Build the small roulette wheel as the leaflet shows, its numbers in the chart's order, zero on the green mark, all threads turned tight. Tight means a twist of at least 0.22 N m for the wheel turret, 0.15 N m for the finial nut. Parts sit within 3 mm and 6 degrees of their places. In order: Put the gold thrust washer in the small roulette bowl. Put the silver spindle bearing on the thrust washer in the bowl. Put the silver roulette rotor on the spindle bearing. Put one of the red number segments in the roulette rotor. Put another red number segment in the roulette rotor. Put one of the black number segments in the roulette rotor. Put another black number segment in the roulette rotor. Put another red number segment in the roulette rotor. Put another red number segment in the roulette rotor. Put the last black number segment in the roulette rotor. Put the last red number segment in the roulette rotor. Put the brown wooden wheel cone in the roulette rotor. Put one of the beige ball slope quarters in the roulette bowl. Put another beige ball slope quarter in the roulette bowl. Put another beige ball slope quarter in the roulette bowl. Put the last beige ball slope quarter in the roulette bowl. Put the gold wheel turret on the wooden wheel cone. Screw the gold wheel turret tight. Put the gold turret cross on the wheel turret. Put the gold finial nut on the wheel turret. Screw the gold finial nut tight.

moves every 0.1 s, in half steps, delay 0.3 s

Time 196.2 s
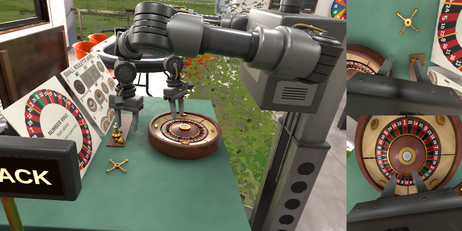C526 R514617482519597485438500421044e499526547 L464614446501600500405501530054e492520395

R500494507462534471500 L464500553
R499494506468528479500 L476506535
R498496504474522484500 L485512520
R498502501481514491500 L493516507
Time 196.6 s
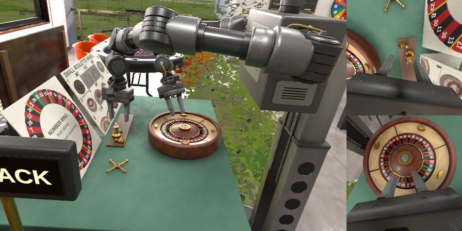C526 R514616485534581452419500442044e509539571 L454614462501600500405501530054e494524418

R499510498488508494500 L496514501
R499514498493504497500
R500512500
R500508500
